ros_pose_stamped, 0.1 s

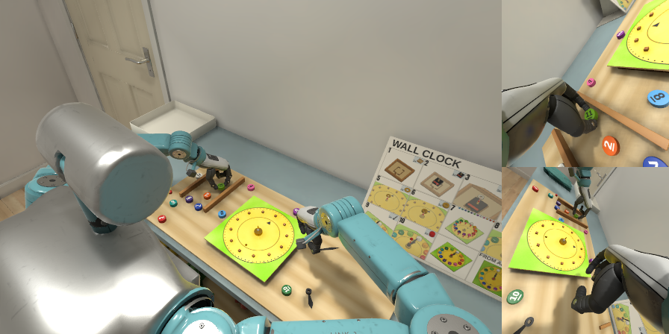R 478 -168 124, 1 0 -100, 57 82 1, 18, tips 16 24 106, 17 70 108, 6 44 74. L 558 229 45, 0 0 -100, -91 41 0, 10, tips 15 -29 124, 16 -65 125, 7 -44 69. Base. Camera -8 -421 801, 58 52 -62, 64 -77 -4
right_pose: {position: {x: 0.4778, y: -0.1681, z: 0.1245}, orientation: {x: 0.297, y: 0.955, z: 0.001, w: 0.005}}
right_gripper: {position: 0.0181}
right_thumb: {thumb_x: 0.0164, thumb_y: 0.0237, thumb_z: 0.1061}
right_index: {index_x: 0.0169, index_y: 0.0697, index_z: 0.1078}
right_middle: {middle_x: 0.0063, middle_y: 0.0438, middle_z: 0.0738}
left_pose: {position: {x: 0.5582, y: 0.2291, z: 0.0451}, orientation: {x: -0.545, y: 0.838, z: -0.002, w: 0.000}}
left_gripper: {position: 0.0101}
left_thumb: {thumb_x: 0.0153, thumb_y: -0.0293, thumb_z: 0.1238}
left_index: {index_x: 0.0158, index_y: -0.0647, index_z: 0.1248}
left_middle: {middle_x: 0.0066, middle_y: -0.0441, middle_z: 0.0686}
base: {forward: 0.0000, left: 0.0000, turn_left: 0.000}

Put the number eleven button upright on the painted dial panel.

right_pose: {position: {x: 0.4763, y: -0.2292, z: 0.1365}, orientation: {x: 0.375, y: 0.927, z: -0.001, w: 0.001}}
right_gripper: {position: 0.0179}
right_thumb: {thumb_x: 0.0165, thumb_y: 0.0235, thumb_z: 0.1061}
right_middle: {middle_x: 0.0063, middle_y: 0.0439, middle_z: 0.0735}
left_pose: {position: {x: 0.5572, y: 0.1941, z: 0.0681}, orientation: {x: -0.592, y: 0.806, z: -0.002, w: 0.000}}
left_gripper: {position: 0.0000}
left_thumb: {thumb_x: 0.0161, thumb_y: -0.0403, thumb_z: 0.1213}
left_index: {index_x: 0.0173, index_y: -0.0545, index_z: 0.1221}
left_middle: {middle_x: 0.0066, middle_y: -0.0441, middle_z: 0.0664}
